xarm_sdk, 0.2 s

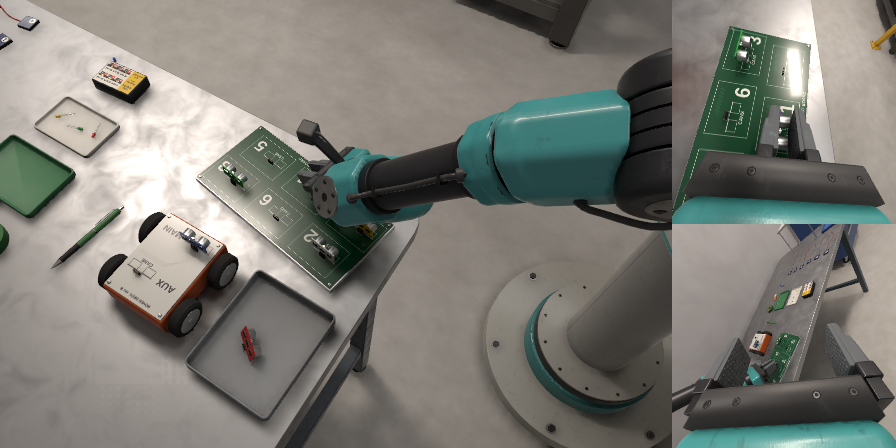R 548 -321 280, 98 6 -20, -7 -83 -56, 94. L 708 -56 58, 55 -57 -61, -72 -70 0, 14. Camera 706 459 783, -3 -51 -86, -100 6 0
right.set_servo_cartesian([548.1, -321.3, 279.6, -110.2, -53.7, -70.2])
right.set_gripper_position(850)
left.set_servo_cartesian([708.5, -56.4, 57.7, 179.8, -52.2, -45.7])
left.set_gripper_position(130)

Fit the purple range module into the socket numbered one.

left.set_servo_cartesian([708.5, -56.4, 54.7, 179.8, -52.2, -45.7])
left.set_gripper_position(2)
